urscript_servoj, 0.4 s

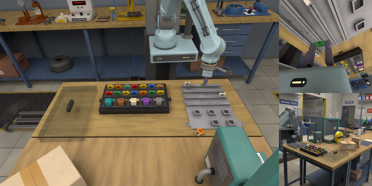R joints 2 42 26 106 -43 39 144, 563 139 952, 10 1 -100, 93 -36 8, 26. Torso joints 585. Base. Camera 1219 -158 1485, -75 -3 -66, 0 100 -5
servoj([0.0402, 0.7305, 0.4468, 1.8460, -0.7487, 0.6888, 2.5192])
rq_move(162)
set_torso([0.585])
set_base([0.000, 0.000, 0.0000])

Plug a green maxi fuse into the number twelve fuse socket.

servoj([0.3822, 0.6851, 0.5692, 2.0113, -0.5750, 0.4310, 2.5200])
rq_move(197)
